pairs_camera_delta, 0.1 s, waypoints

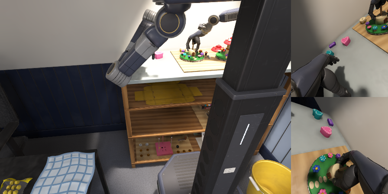R 331 -332 1157, 2 85 53, -67 -38 63, 42, tips 15 18 124, 24 75 126, 6 75 125, -10 43 56, -22 42 51. L 36 -253 971, 3 83 55, 11 54 -83, 96, tips 15 12 123, 21 -106 124, 4 -106 125, -13 -107 122, -28 -104 102. Base. Camera 1303, -3 -83 -55

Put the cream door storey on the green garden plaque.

R: position x=+0 y=+0 z=+0 grip=+5 thumb thumb_x=+1 thumb_y=-3 thumb_z=+0 index index_x=-1 index_y=+3 index_z=+0 middle middle_x=+0 middle_y=+3 middle_z=+0 ring ring_x=+0 ring_y=+0 ring_z=+0 little little_x=+0 little_y=+0 little_z=+0 | L: position x=+0 y=+0 z=+0 rotation rx=+0.1 ry=+0.0 rz=+0.0 | base forward=+0 left=+0 turn_left=+0.0
